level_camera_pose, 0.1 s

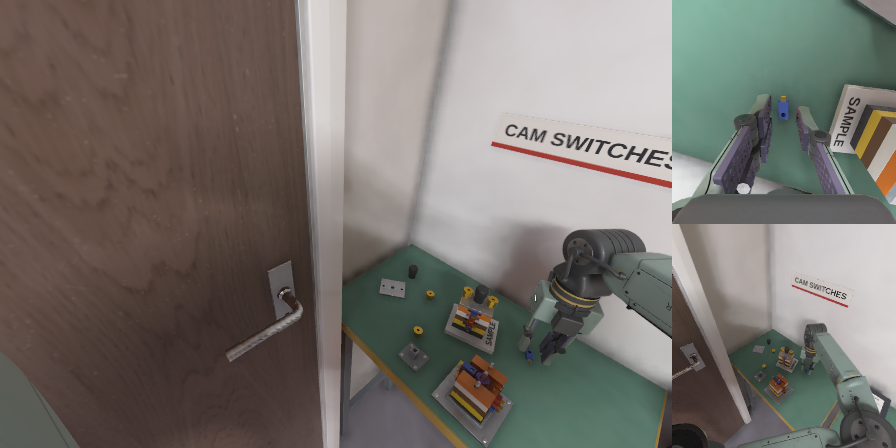R 403 507 326, 0 100 0, -90 0 44, 26. Base. Camera 548, 0 55 84, 100 0 0
R601627331500600500410500544026 B500500500

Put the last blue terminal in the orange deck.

R601629331500600500410500544026
